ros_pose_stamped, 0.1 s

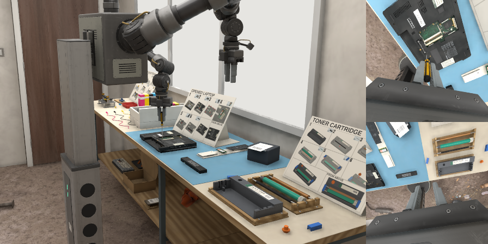R 449 -290 1242, 0 0 -100, -1 -100 0, 30. L 409 279 960, 0 0 -100, 71 -71 0, 14. Base. Camera -498 -1609 1457, 47 85 -24, 88 -48 0
right_pose: {position: {x: 0.4493, y: -0.2905, z: 1.2417}, orientation: {x: 1.000, y: -0.003, z: 0.001, w: 0.001}}
right_gripper: {position: 0.0299}
left_pose: {position: {x: 0.4094, y: 0.2787, z: 0.9598}, orientation: {x: 0.924, y: 0.383, z: 0.001, w: 0.001}}
left_gripper: {position: 0.0136}
base: {forward: 0.0000, left: 0.0000, turn_left: 0.000}

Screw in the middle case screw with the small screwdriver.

right_pose: {position: {x: 0.4492, y: -0.2906, z: 1.2415}, orientation: {x: 1.000, y: -0.003, z: 0.001, w: 0.000}}
left_pose: {position: {x: 0.4105, y: 0.2782, z: 0.9597}, orientation: {x: 0.788, y: 0.616, z: 0.001, w: 0.000}}
left_gripper: {position: 0.0000}
